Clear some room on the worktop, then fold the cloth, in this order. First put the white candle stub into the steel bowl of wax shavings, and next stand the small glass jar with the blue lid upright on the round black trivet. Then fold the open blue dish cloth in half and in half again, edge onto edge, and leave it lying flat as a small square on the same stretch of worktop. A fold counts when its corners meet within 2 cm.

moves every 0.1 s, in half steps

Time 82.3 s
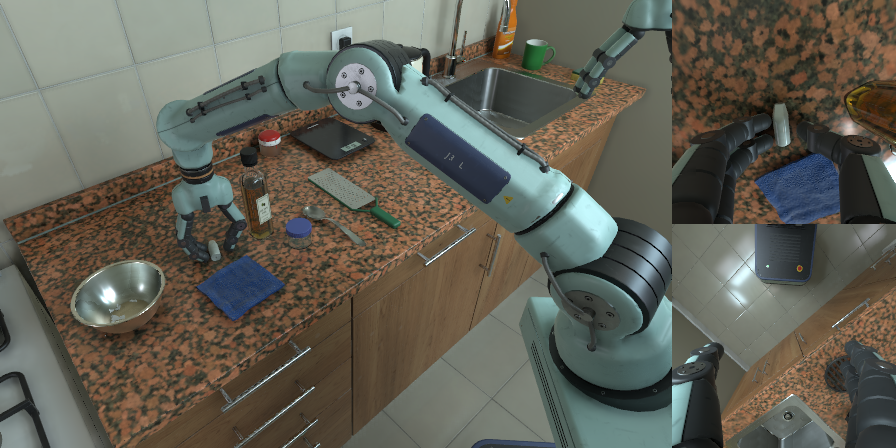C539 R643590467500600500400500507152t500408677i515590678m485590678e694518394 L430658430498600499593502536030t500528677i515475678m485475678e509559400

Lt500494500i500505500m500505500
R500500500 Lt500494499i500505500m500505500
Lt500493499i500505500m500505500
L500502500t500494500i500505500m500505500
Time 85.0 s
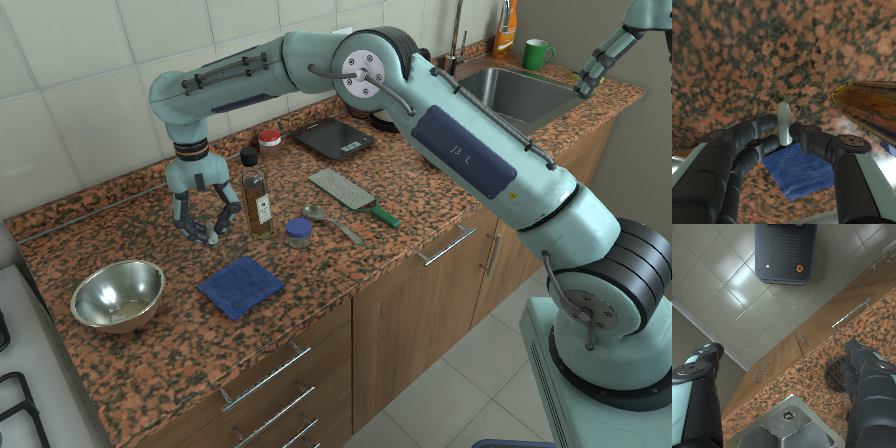C539 R643590467500600500400500507152t500408677i515590678m485590678e694518394 L430646430498600499593503536012t500518676i515483678m485483678e511554399

L489486483500510500500
L476474466501520502500
L463462450501528502500
L457456440499532503500
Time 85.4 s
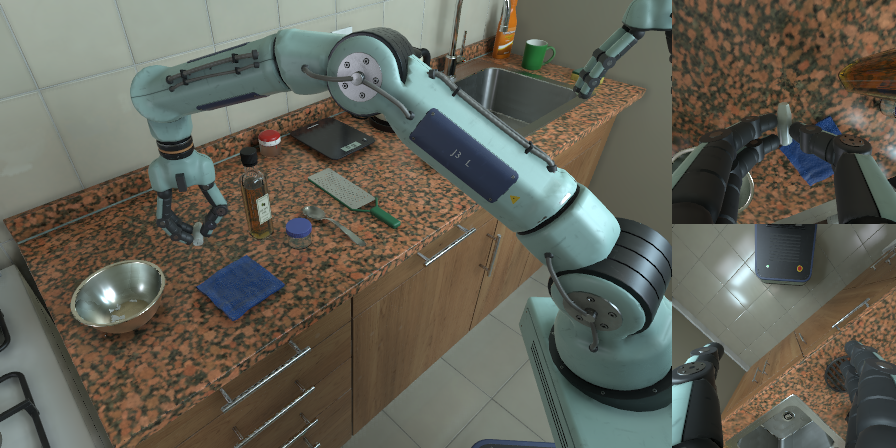C539 R643590467500600500400500507152t500408677i515590678m485590678e694518394 L424640422496600499598504520012t500518676i515483678m485483678e510553395

L453458435500536504500
L450466434500536504500
L449476430500536504500
L449488430499538503500
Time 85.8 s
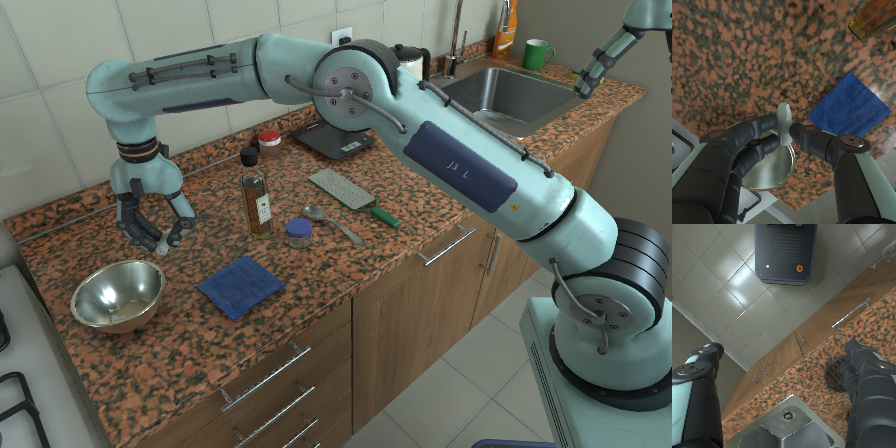C539 R643590467500600500400500507152t500408677i515590678m485590678e694518394 L413633408493600500600507493012t500518676i515483678m485483678e505554387

L449498430499538503500
L449508432500536504500
L454516439500532504500
L459516445500526504500
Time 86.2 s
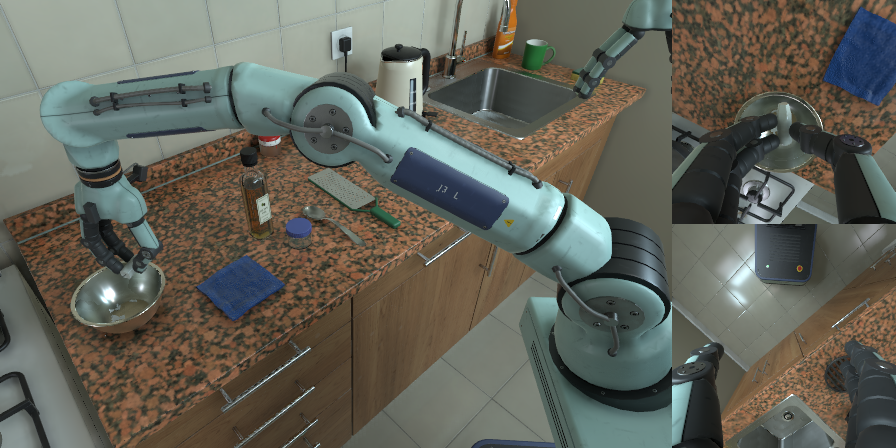C539 R643590466500600500400500507152t500408677i515590678m485590678e694518394 L403635394491600502594509468012t500518676i515483678m485483678e498562379

L467516455499522503500
L474512467499516503500
L486508482499508503500
hold
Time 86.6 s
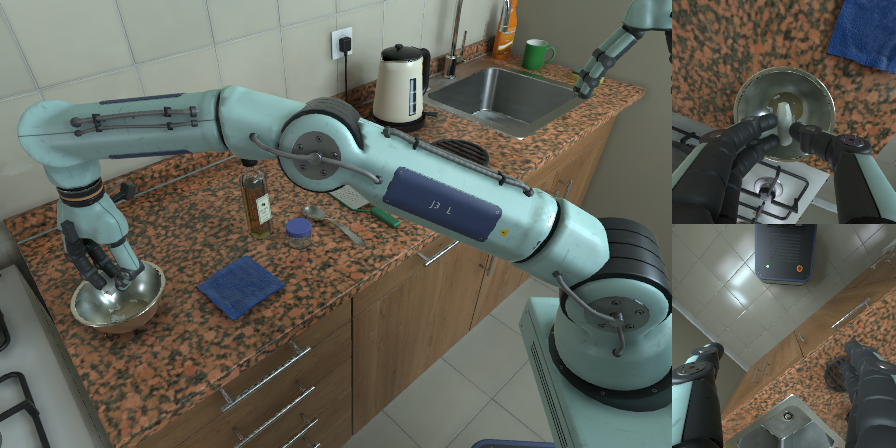C539 R643590466500600500400500507152t500408677i515590678m485590678e694518394 L399638388490599502591510460012t500518676i515483678m485483678e494568374

hold
hold
L496518501
L494536502
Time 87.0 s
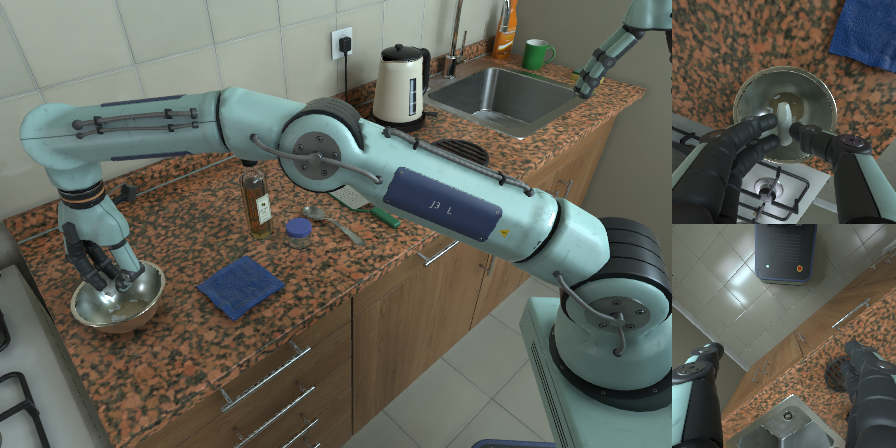C539 R643590466500600500400500507152t500408677i515590678m485590678e694518394 L398640388490599502591510460012t500518676i515483678m485483678e494568375

L494544502
L494540502
L496536501
L496534501
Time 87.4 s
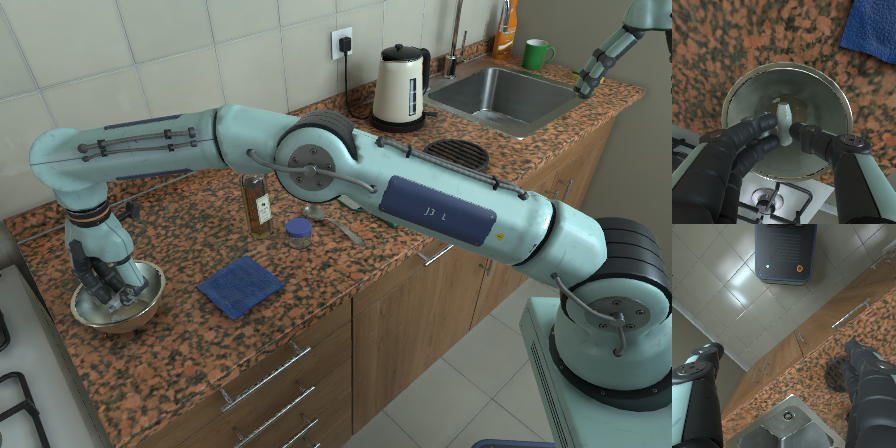C539 R643590467500600500400500507152t500408677i515590678m485590678e694518394 L397648389490599502591510460012t500518676i515483678m485483678e492572375

L498534501
L498534501
L498528501
L498522501
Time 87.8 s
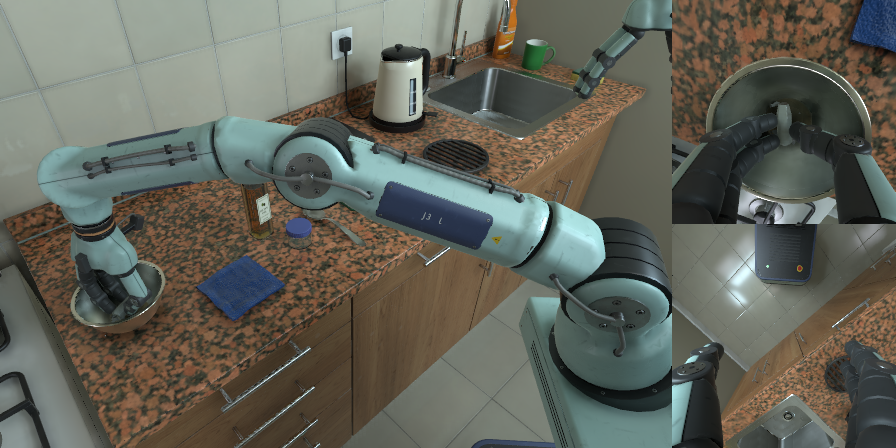C539 R643590467500600500400500507152t500408677i515590678m485590678e694518394 L397655389490599502591510460012t500518676i515483678m485483678e491575375

hold
hold
L500498500
L500500500500502500500
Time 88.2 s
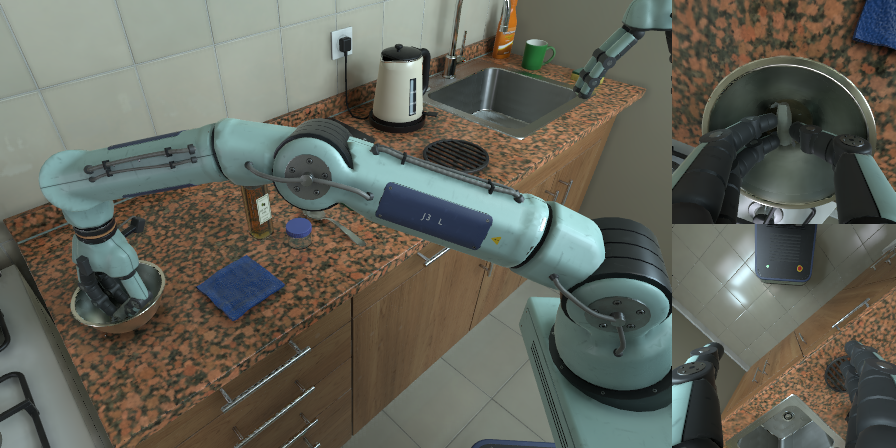C539 R643590467500600500400500507152t500408677i515590678m485590678e694518394 L397656389490599502591510459012t500518676i515483678m485483678e491576375

hold
hold
L502472499t500494498i500505498m500505498
L506444500t500498499i500502499m500502499
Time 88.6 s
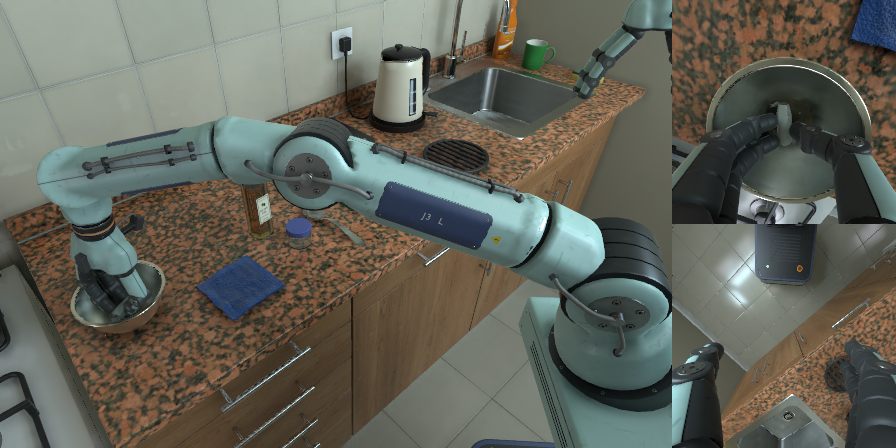C539 R643590467500600500400500507152t500408677i515590678m485590678e694518394 L397653389490599502591510459012t500518676i515483678m485483678e491575375

L520420503t500501500i500499500m500499500
L535414508
L553430514499510498500t500501500i500499500m500499500
L564458516499520496500i500499500m500499500
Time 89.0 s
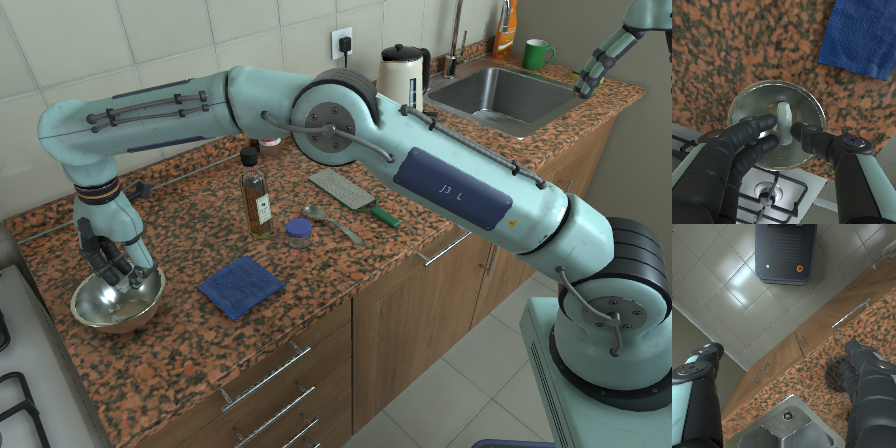C539 R643590467500600500400500507152t500408677i515590678m485590678e694518394 L405637391490599502588510454016t500520676i515481678m485482678e498560376

L574476518497526497500t500503500i500497500m500497500
L582486523497528497500t500507500i500493500m500493500
L593494528499526496500t500510500i500490500m500490500
L599498528499528496500t500512500i500489500m500488500
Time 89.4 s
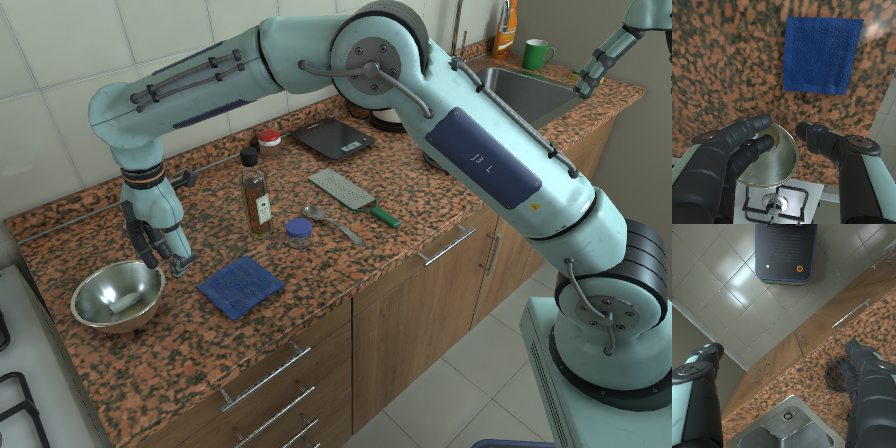C539 R643590467500600500400500507152t500408677i515590678m485590678e694518394 L423635396492600503578508438032t500528676i515473678m485474678e510542376

L602498529497530497500t500512500i500488500m500488500
L604496530496530495500t500512500i500488500m500488500
L607496531496528495500t500511500i500488500m500488500
L607498531496530495500t500511500i500489500m500489500
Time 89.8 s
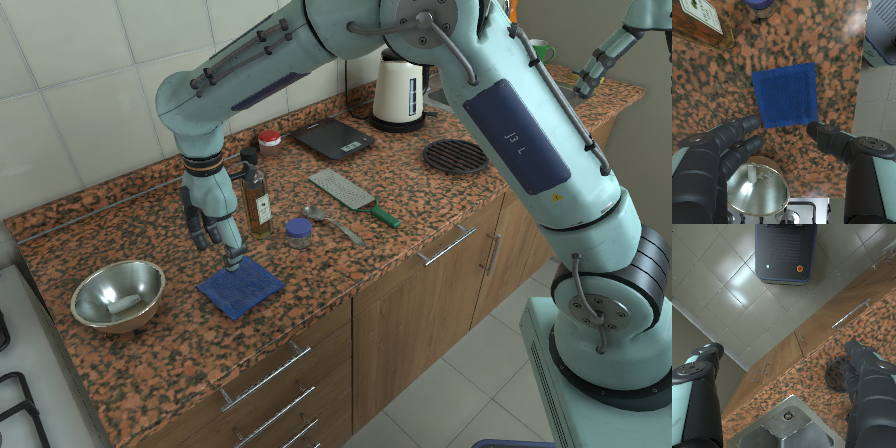C539 R643590467500600500400500507152t500408677i515590678m485590678e694518394 L446635402494600502562505422061t500543676i515459678m485459678e523528373

L605498532497530497500t500509500i500491500m500491500
L605498532499530496500i500494500m500494500
L602498535498530494500
L592502548496534495500
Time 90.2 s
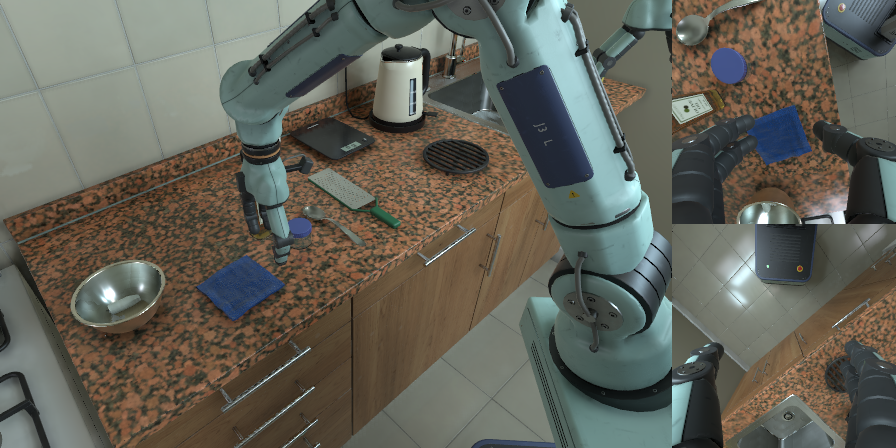C539 R643590466500600500400500507152t500408677i515590678m485590678e694518394 L468634410496600501543503410075t500550676i515452678m485452678e534520368

L579506563496536495500
L555512579498536494500
L528516588499534496500
L506516586499528496500
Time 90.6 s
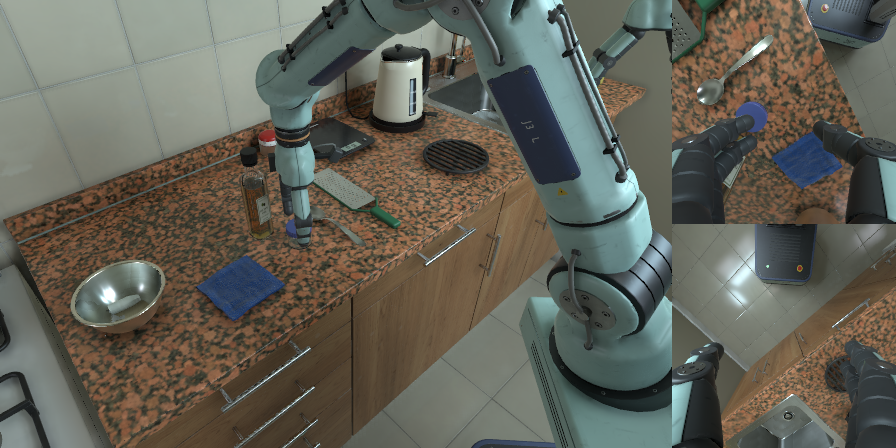C539 R643590467500600500400500507152t500408677i515590678m485590678e694518394 L478637427498600500518500402075t500550676i515452678m485452678e534521373

L493516576499524496500
L489512560501518497500
L490508545502512499500
L494504524502506499500
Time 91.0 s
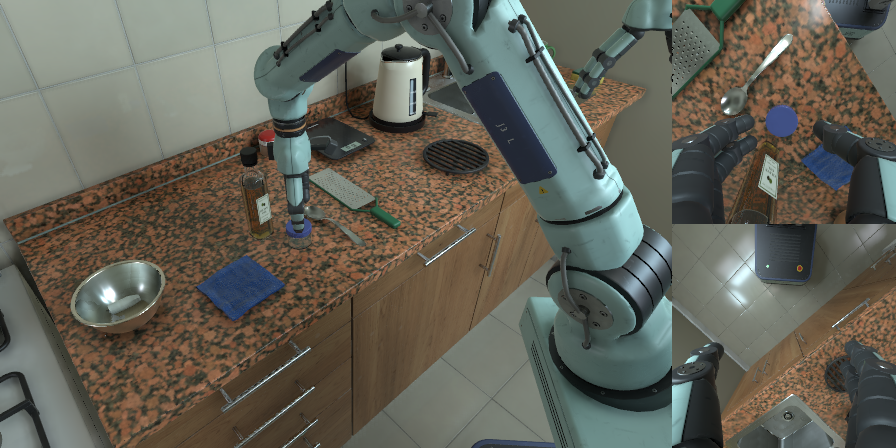C539 R643590467500600500400500507152t500408677i515590678m485590678e694517394 L476639439500600500506500400075t500550676i515452678m485452678e529527382

L498502507
hold
hold
hold
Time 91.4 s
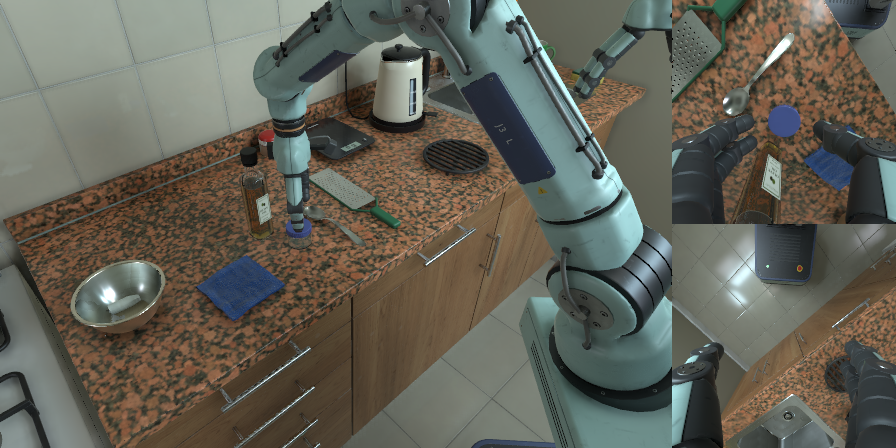C539 R643590466500600500400500507152t500408677i515590678m485590678e694518394 L476640439500600500506500400075t500550676i515452678m485452678e529527383

L498518501t500498500i500502500m500502500
L496538500t500499500i500501500m500501500
L496548500t500495500i500504500m500504500
L500548500t500497500i500503500m500503500
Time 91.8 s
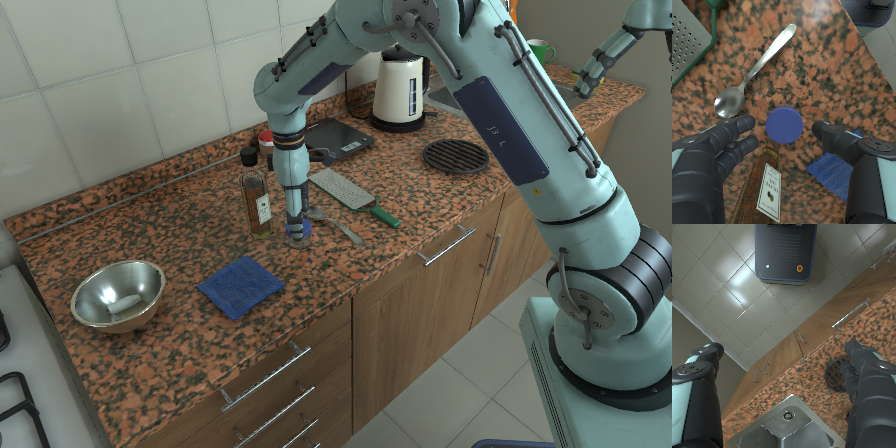C539 R643590467500600500400500507152t500408677i515590678m485590678e694518394 L475647439501600500506500400070t500547676i515454678m485454678e527529385

L502542499t500497500
L502536499t500500501
L500520500
hold
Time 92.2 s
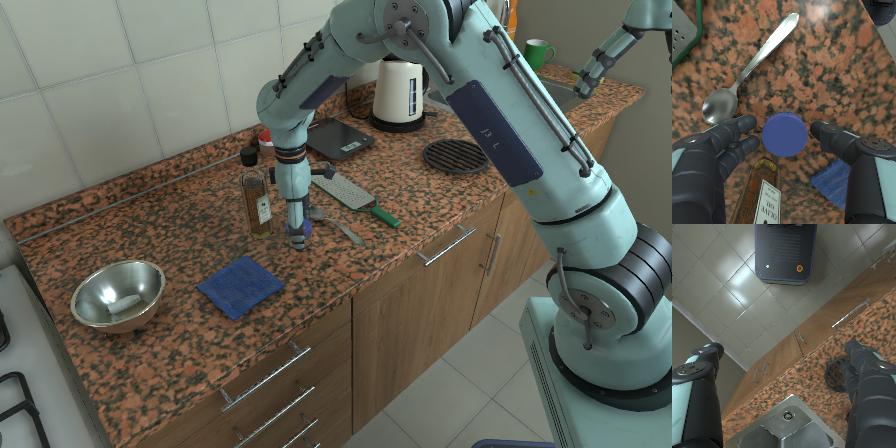C539 R643590467500600500400500507152t500408677i515590678m485590678e694518394 L475654439500600500506500400068t500546677i515455678m485455678e525532387

L499500498
Lt500500499
Lt500498499i500502500m500502500
L501504502t500495500i500505500m500505500
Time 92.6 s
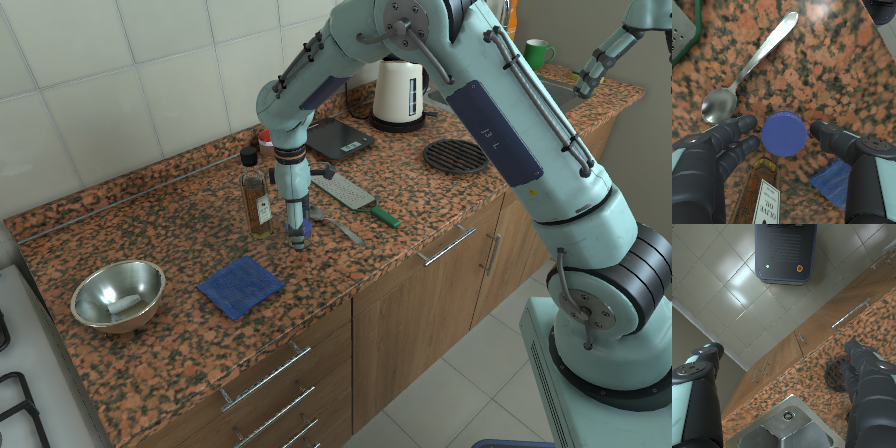C539 R643590467500600500400500507152t500408677i515590678m485590678e694518394 L475654439500600500506500400066t500545676i515456678m485456678e525532387

L503506501t500495500i500505500
Lt500495500i500505500m500505500
L500502500t500495500i500505500m500505500
Lt500495500i500505500m500505500
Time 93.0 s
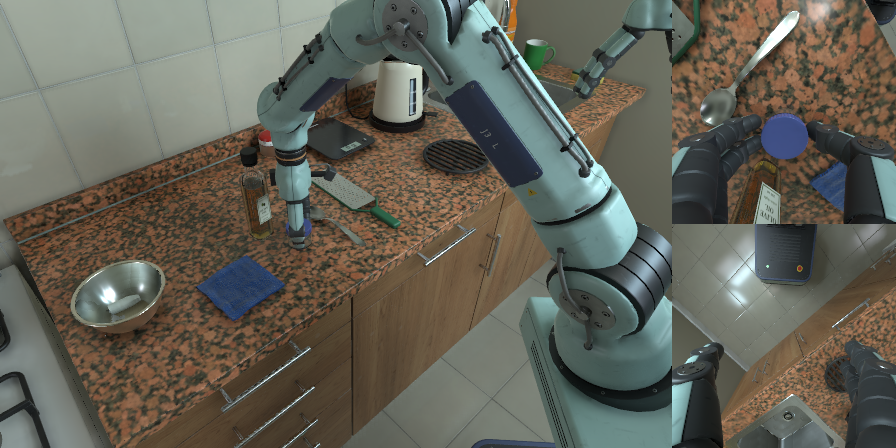C539 R643590467500600500400500507152t500408677i515590678m485590678e694518394 L475655439500600500506500400054t500539677i515462678m485462678e524533387

Lt500495500i500505500m500505500
Lt500495500i500505500m500505500
L500496500t500495500i500505500m500505500
L500488500t500499500i500505500m500505500
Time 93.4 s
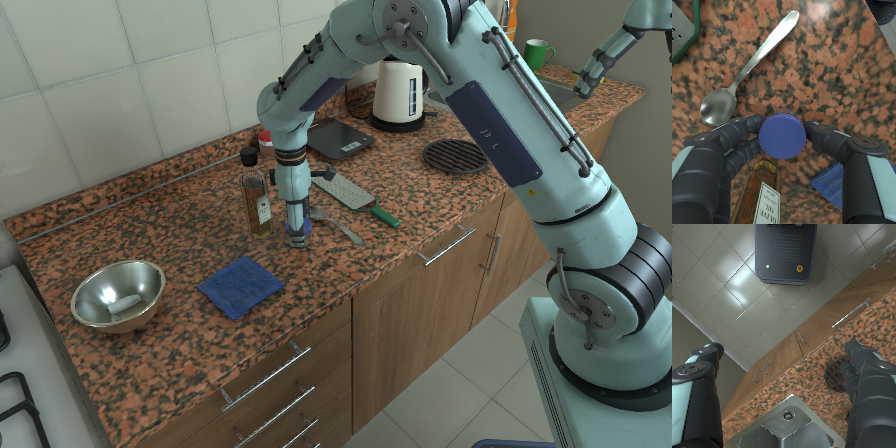C539 R643590467500600500400500507152t500408677i515590678m485590678e694518394 L475654439500600500506500400045t500534677i515467678m485467678e524533387

L500478500t500499500i500501500m500501500
L502466499t500491498i500506499m500505499
L500456500t500483495i500511497m500510497
L500456500t500479493i500515495m500515495
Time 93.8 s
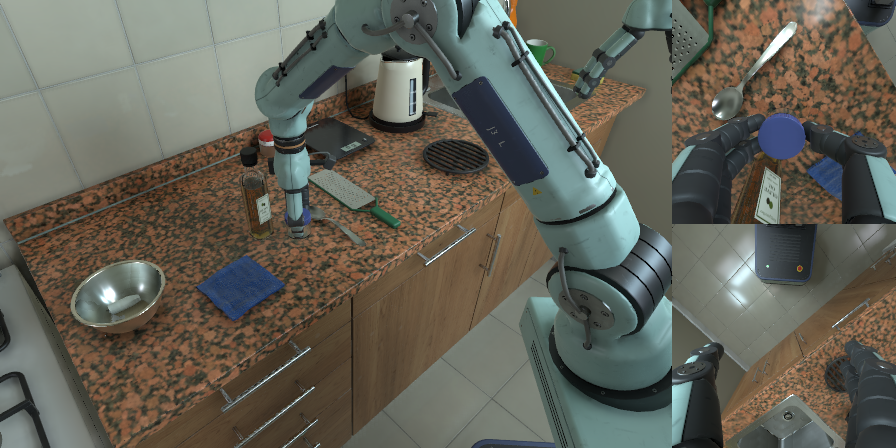C539 R643590467500600500400500507152t500408677i515590678m485590678e694518394 L475647439500600500506500400041t500532676i515468678m485468678e526530385

L500464500t500481494i500516495
L500480500t500481494i500517495m500516495
Lm500516496
hold
hold
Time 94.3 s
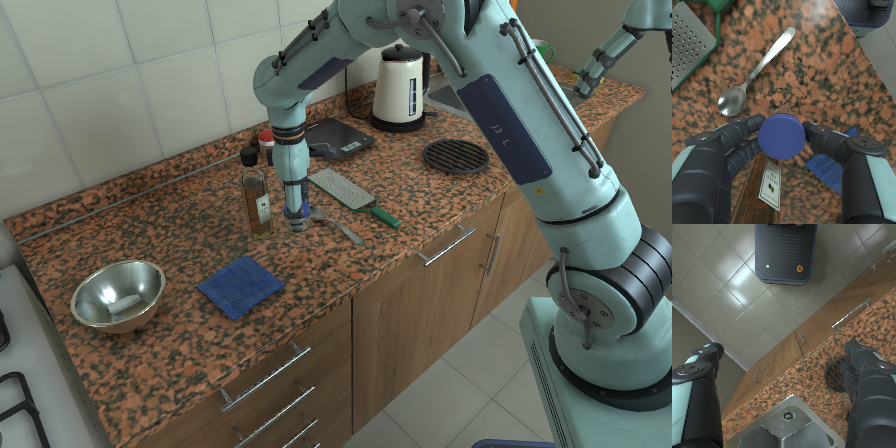C539 R643590467500600500400500507152t500408677i515590678m485590678e694518394 L475643439500600500506500400041t500532676i515468678m485469678e528528384

L519498516
L541496533
L563496550
L575496559
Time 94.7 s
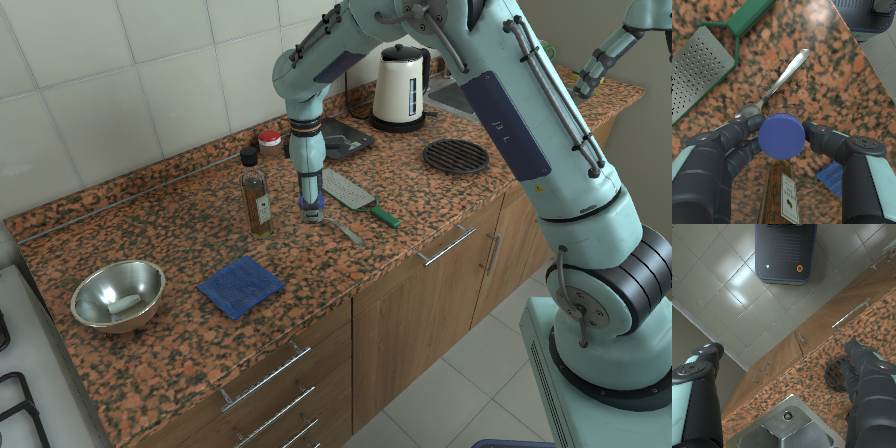C539 R643590467500600500400500507152t500408677i515590678m485590678e694518394 L485643447500600500506500400041t500532676i515468678m485469678e530528386

L581496565
L582496566
L585494568
L584494566
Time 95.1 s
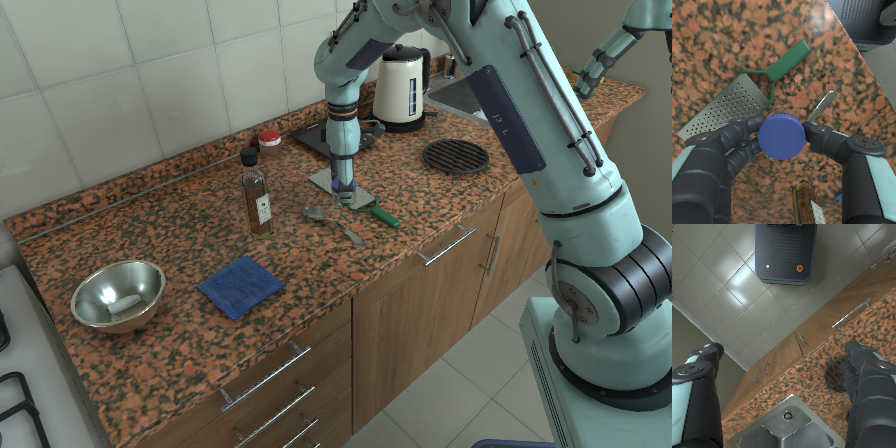C539 R643590467500600500400500507152t500408677i515590678m485590678e694518394 L502642461500600500506500400041t500532676i515468678m485469678e534527391

L584494566
L582496566
L582496566
L584496566
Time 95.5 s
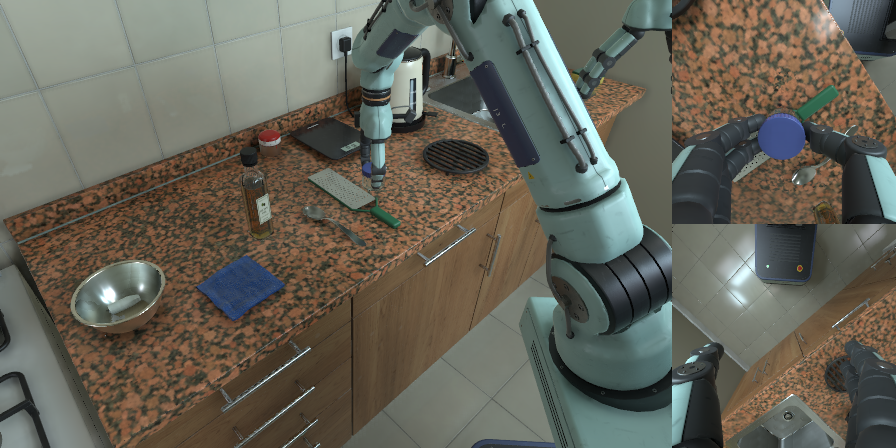C539 R643590467500600500400500507152t500408677i515590678m485590678e694518394 L520641475500600500506500400041t500532676i515468678m485469678e539529399

L585494568
L585494568e522518545
L582496566
L581496565
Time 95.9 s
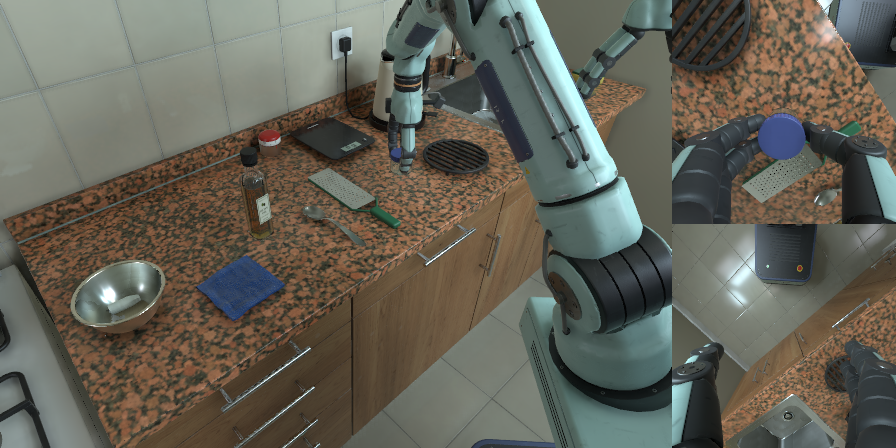C539 R643590467500600500400500507152t500408677i515590678m485590678e694518394 L538640489500600500506500400041t500532676i515468678m485469678e544532409

L582496566
L582494566
L582496566
L584496566
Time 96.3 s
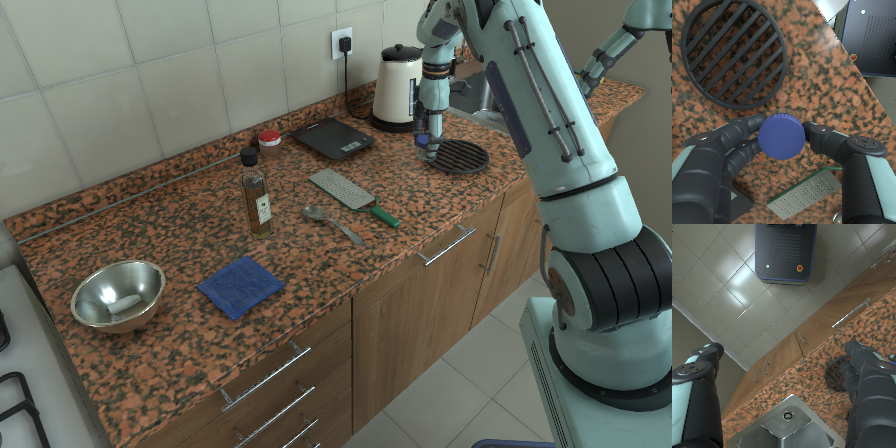C539 R643590467500600500400500507152t500408677i515590678m485590678e694518394 L555639504501600500506500400041t500532676i515468678m485469678e552537420

L584496566
L581494565
L572496558
L563500550
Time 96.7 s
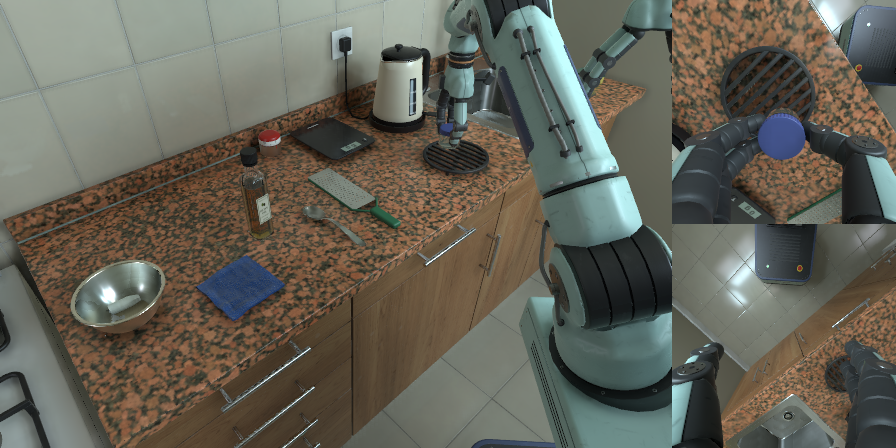C539 R643590467500600500400500507152t500408677i515590678m485590678e694518394 L572639517500600500506500400041t500532676i515468678m485469678e563545430

L550508538
L538516530
L523524521
L513530512
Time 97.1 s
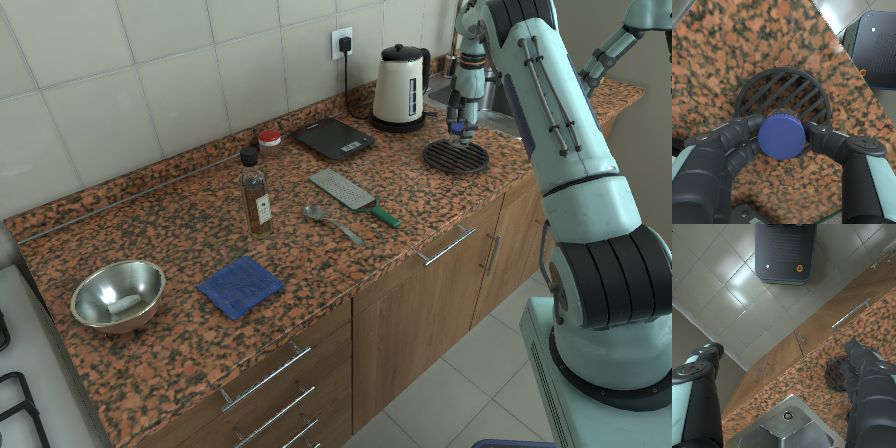C539 R643590467500600500400500507152t500408677i515590678m485590678e694518394 L579643523500600500506500400041t500532676i515468678m485469678e569552437

L507532506
L503532501
L500530500
L500526500
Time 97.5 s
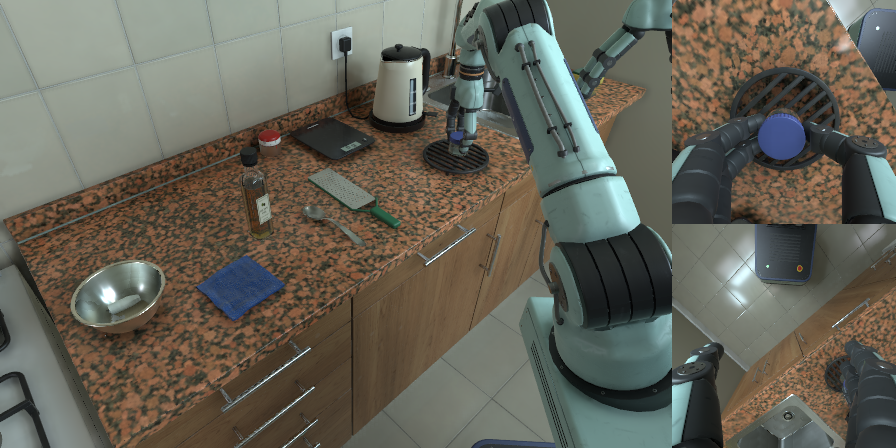C539 R643590467500600500400500507152t500408677i515590678m485590678e694518394 L580649523500600500506500400041t500532676i515468678m485469678e569555438

hold
L502504499
hold
hold
L500502500498500501500t500486496i500512497m500512497
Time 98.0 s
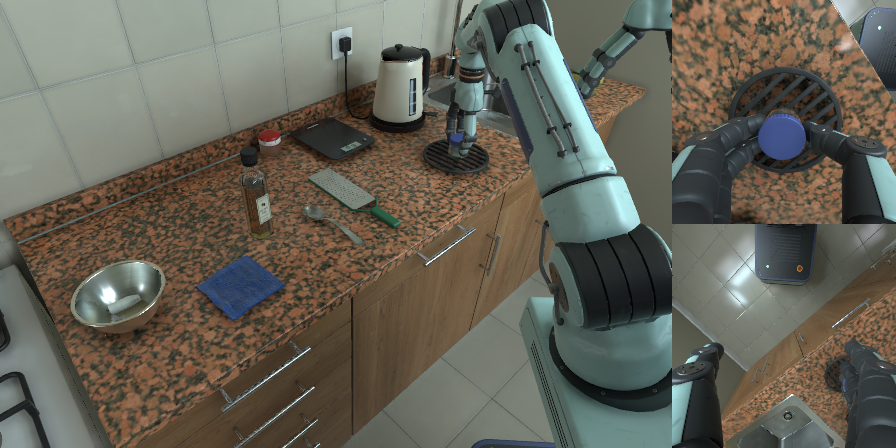C539 R643590466500600500400500507152t500408677i515590678m485590678e694518394 L580650523501600501506501400040t500532676i515469678m485469678e569555439

Lt500495499i500504499m500504499
Lt500501500i500499500m500499500
hold
Li500499500m500499500
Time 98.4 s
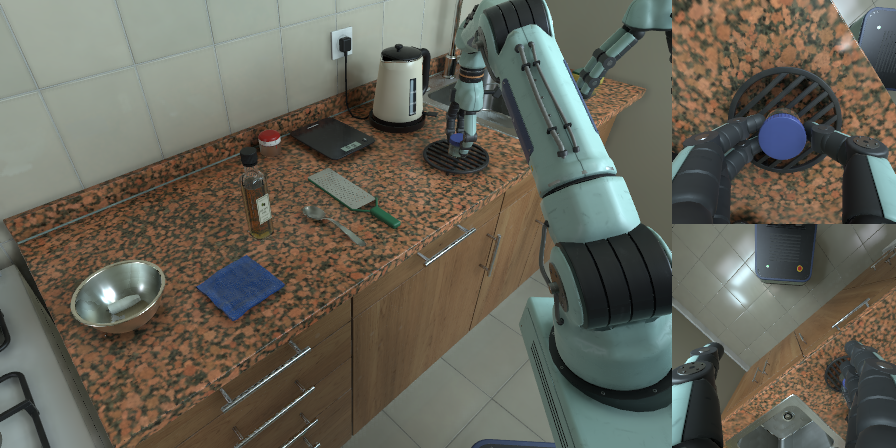C539 R643590466500600500400500507152t500408677i515590678m485590678e694518394 L580650523500600500506500400044t500534676i515467678m485467678e569556439

Lt500500499m500499500
Lt500502500i500497500m500497500
Lt500507500i500493500m500493500
Lt500512500i500489500m500490500
L500500500t500512500i500489500m500489500
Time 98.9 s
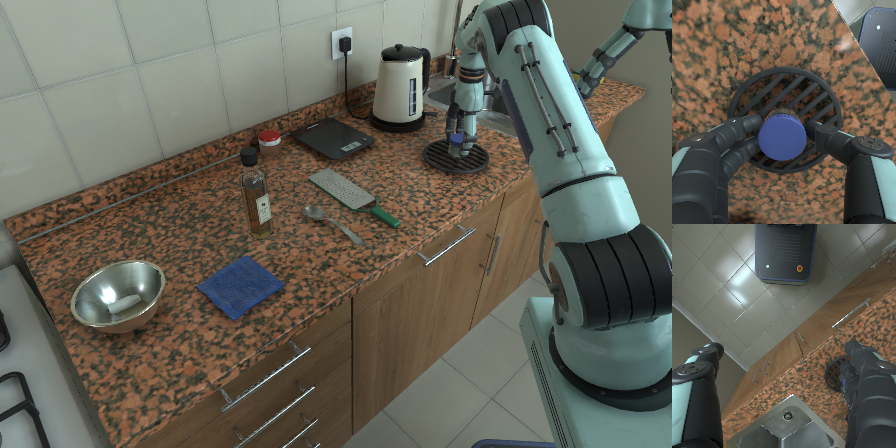C539 R643590467500600500400500507152t500408677i515590678m485590678e694518394 L580651523500600500506500400058t500541676i515460678m485461678e569556439

Li500493500m500493500
hold
L500494500
L500472500
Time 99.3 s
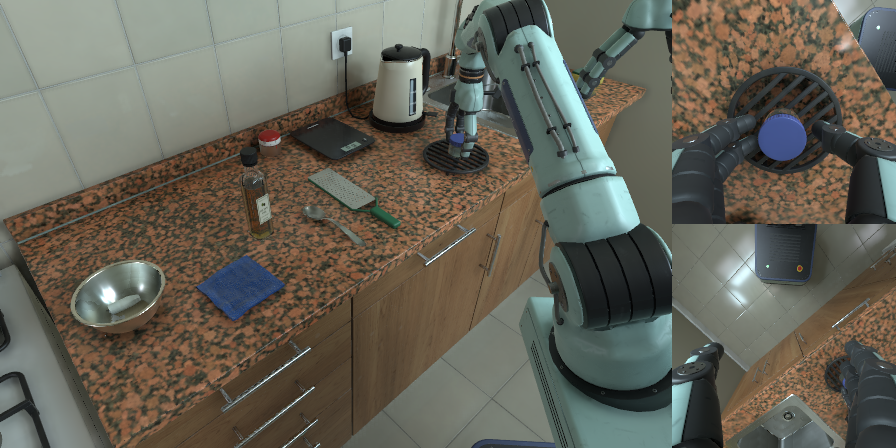C539 R643590467500600500400500507152t500408677i515590678m485590678e694518394 L580650523500600500506500400072t500548676i515454678m485454678e569556439

L499446498
L496420495
L488410485
L464430463500496500500
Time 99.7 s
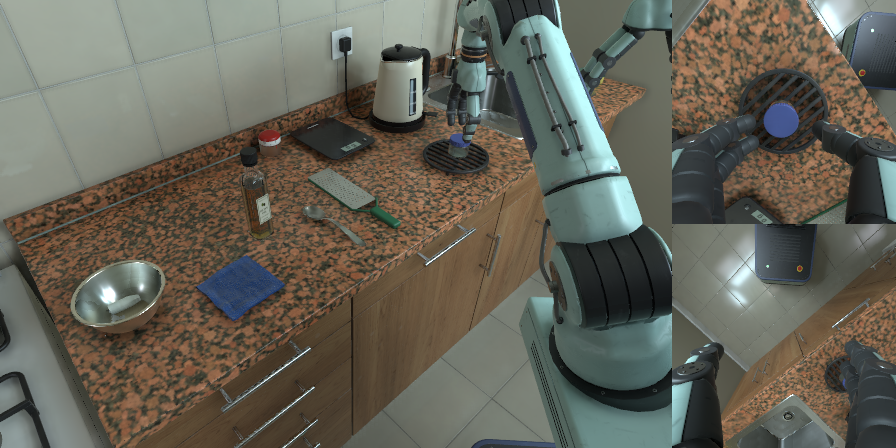C539 R643590467500600500400500507152t500408677i515590678m485590678e694518394 L579635522500600500506500400072t500548676i515454678m485454678e569549435

L442460439498490501500
L428486425497486499500
L426500422497486499500e443450437
L423506421497486499500
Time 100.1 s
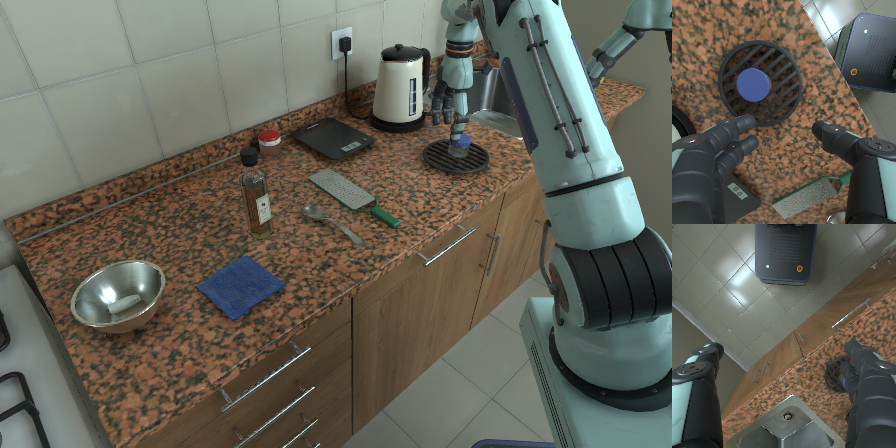C539 R643590467500600500400500507152t500408677i515590678m485590678e694518394 L565631507501600500515500401072t500548676i515454678m485454678e559537422

L425506420498486501500
L425506420498486501500
L425506420497488499500
L423506421497488499500
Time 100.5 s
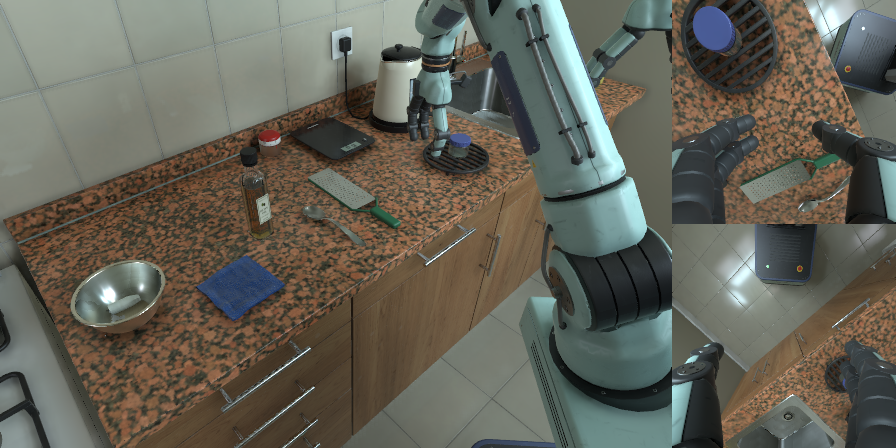C539 R644590467500600500400500507152t500408677i515590678m485590678e694517394 L549632490501600499524499403072t500548676i515454678m485454678e550529409

L423506421497488499500
L426506422497486499500
L426506422498486501500
L423506421498488501500
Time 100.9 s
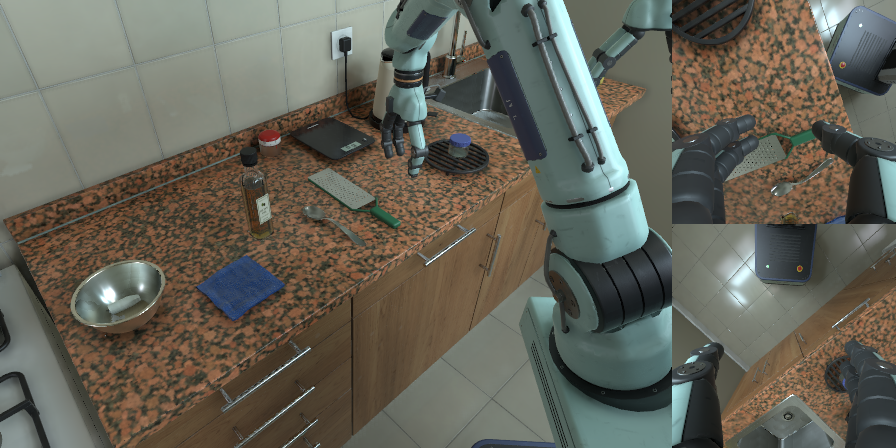C539 R643590467500600500400500507152t500408677i515590678m485590678e694517394 L533634473501600499534498406072t500548676i515454678m485454678e545524396

L423506421499488498500
L424506422499486498500
L426506422498486501500
L426506422498488501500
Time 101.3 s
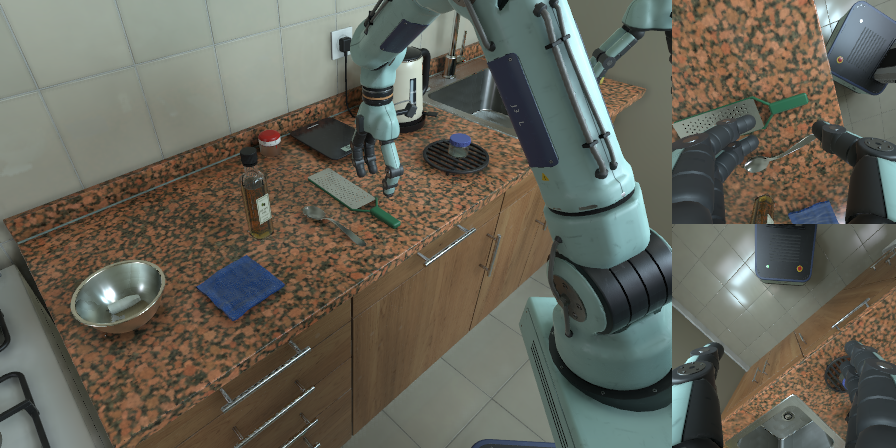C539 R643590467500600500400500507152t500408677i515590678m485590678e694517394 L518635459502600499542498409072t500548676i515454678m485454678e541521386

L425506420498488501500
L423506421498486501500
L425506420497486499500
L424506422497486499500
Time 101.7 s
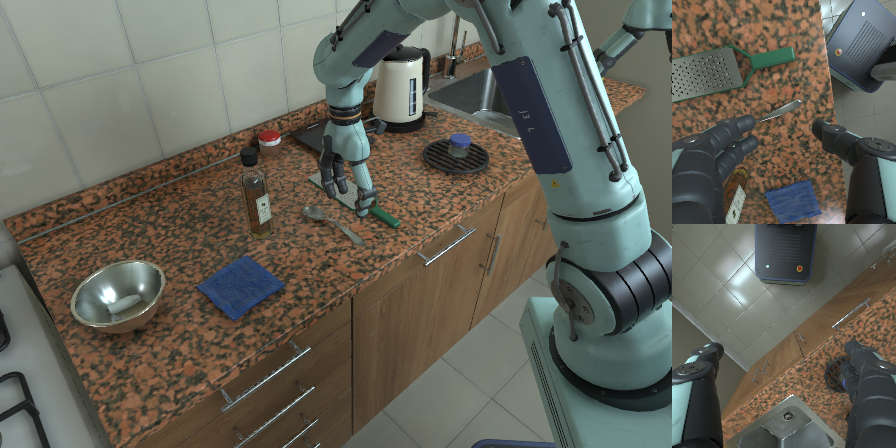C539 R643590467500600500400500507152t500408677i515590678m485590678e694517394 L500636439503600498551497414072t500548676i515454678m485454678e539519378

L424506422498488501500
L423506421498488501500
L425506420498488501500
L426506422498486501500
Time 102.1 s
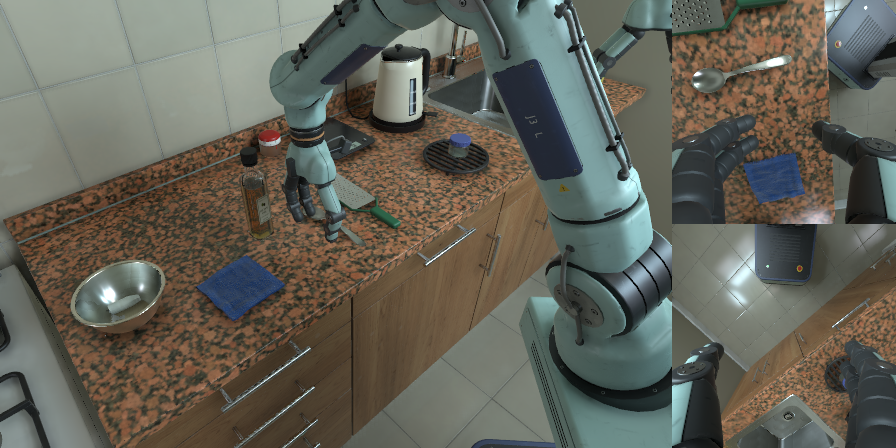C539 R643590467500600500400500507152t500408677i515590678m485590678e694517394 L484638422503600497559496419072t500548676i515454678m485454678e536520374

L426506422498486501500
L427506424498488501500
L429506425498488501500
L437506432498488501500
